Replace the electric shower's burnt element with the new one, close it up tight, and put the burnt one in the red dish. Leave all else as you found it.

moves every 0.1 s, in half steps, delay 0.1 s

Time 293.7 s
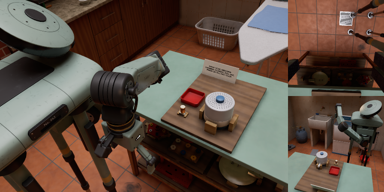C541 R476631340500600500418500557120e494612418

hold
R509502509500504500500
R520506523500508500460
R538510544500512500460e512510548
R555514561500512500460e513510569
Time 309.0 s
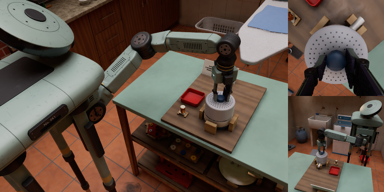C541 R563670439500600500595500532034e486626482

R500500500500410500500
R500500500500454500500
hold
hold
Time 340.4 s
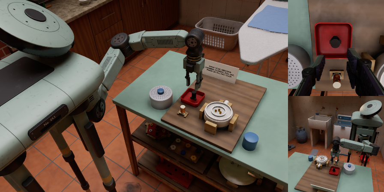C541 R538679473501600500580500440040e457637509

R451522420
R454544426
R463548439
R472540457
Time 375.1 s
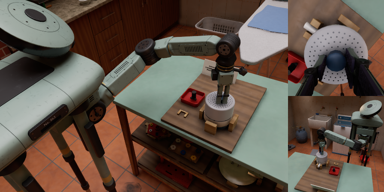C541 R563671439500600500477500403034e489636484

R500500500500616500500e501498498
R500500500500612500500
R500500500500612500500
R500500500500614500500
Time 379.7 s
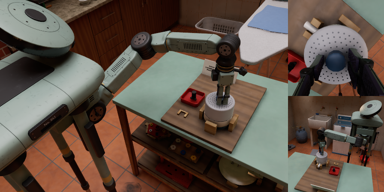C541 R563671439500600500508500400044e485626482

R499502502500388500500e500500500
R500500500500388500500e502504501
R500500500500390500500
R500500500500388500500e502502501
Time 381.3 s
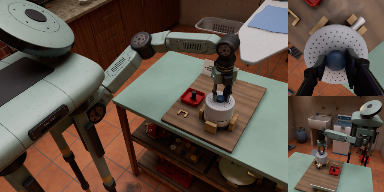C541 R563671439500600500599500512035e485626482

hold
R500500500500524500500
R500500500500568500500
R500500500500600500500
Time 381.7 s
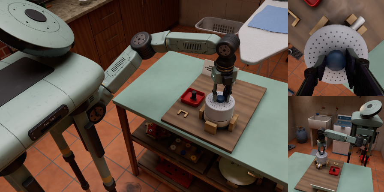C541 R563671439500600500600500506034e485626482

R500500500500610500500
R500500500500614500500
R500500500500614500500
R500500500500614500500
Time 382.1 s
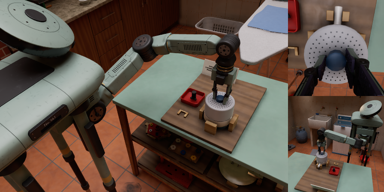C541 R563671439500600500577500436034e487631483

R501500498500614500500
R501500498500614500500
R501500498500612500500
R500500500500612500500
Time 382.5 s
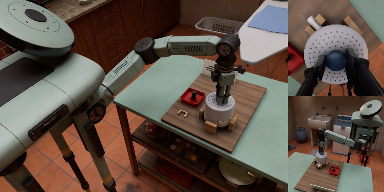C541 R563671439500600500506500400034e489634483

R500502500500612500500
R500502500500612500500e499502502
R500502500500612500500
R500502500500614500500
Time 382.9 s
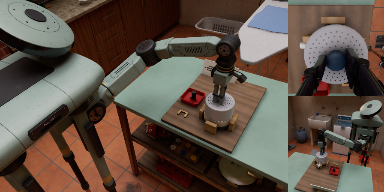C541 R563671439500600500432500427034e489637484

R500500500500612500500
R500500500500612500500e497494501
R500500500500614500500e496488500
R500500500500612500500
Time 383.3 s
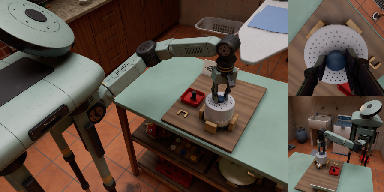C541 R563672439500600500400500500034e490638484

R501500498500612500500
R500500500500604500500e500500500
R498500499500582500500e493486501
R500500500500568500500
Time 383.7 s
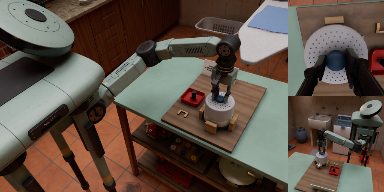C541 R563672439500600500430500572034e490638484

R500500500500566500500
R501500498500564500500
R501500498500564500500
R501500498500564500500
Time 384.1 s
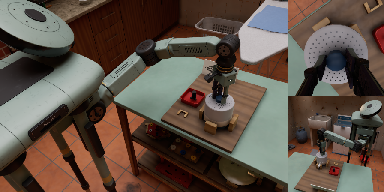C541 R563672439500600500471500596034e490637484

R500500500500568500500
R500500500500496500500
hold
hold
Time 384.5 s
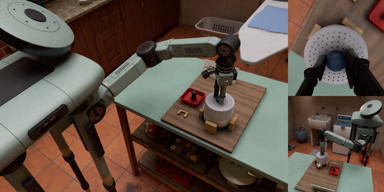C541 R563672439500600500492500600034e490638484

hold
hold
R499500502500496500510
hold
hold
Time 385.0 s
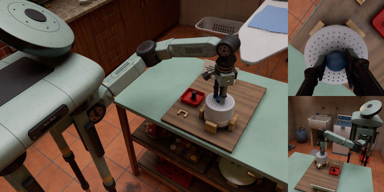C541 R563672439500600500490500599038e490638484

hold
R501500498500498500540
R501484498
R498462499
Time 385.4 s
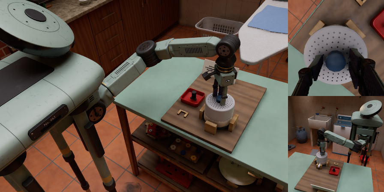C541 R563672439500600500489500599051e490638484

R489438486
R480422468
R472418453
R468424448
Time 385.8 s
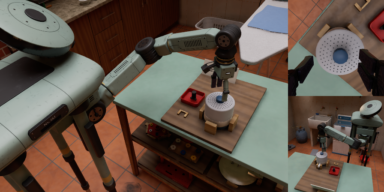C541 R560658435500600500489500599084e490632481

R472444457
R481460470
R489478486
R496494494
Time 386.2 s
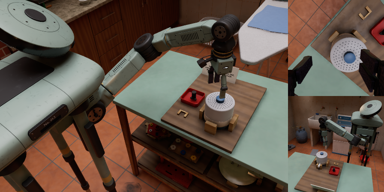C541 R555647427500600500489500599084e490625476

hold
hold
R500500500
hold
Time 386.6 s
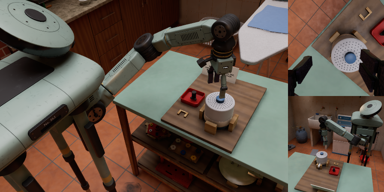C541 R555647426500600500489500599084e490625475

hold
hold
hold
hold
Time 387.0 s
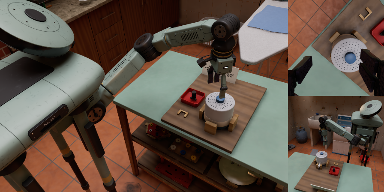C541 R555647426500600500489500599084e490625475

hold
hold
hold
hold
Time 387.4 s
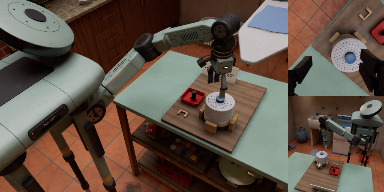C541 R555647426500600500489500599084e490625475

done
